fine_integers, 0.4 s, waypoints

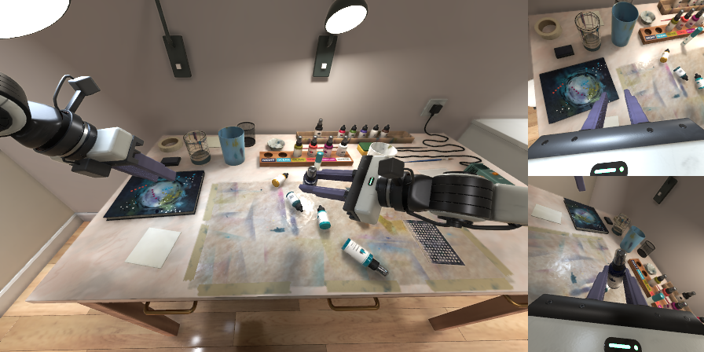R 477 -128 146, 63 62 -46, 77 -50 38, 32. L 482 237 173, 47 -24 -85, -17 -97 18, 40. Base. Head -2 42. Camera 154 -3 459, 74 -3 -67, -3 -100 0
47683,-12798,14646,-20870,-14632,-15252,3240,48235,23657,17252,28226,-1792,7390,3950,0,0,0,-336,7320

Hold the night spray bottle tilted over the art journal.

50126,-2999,13432,-19651,-16775,-15477,2491,48239,23649,17255,28209,-1798,7383,3950,-13,0,2,-324,7311
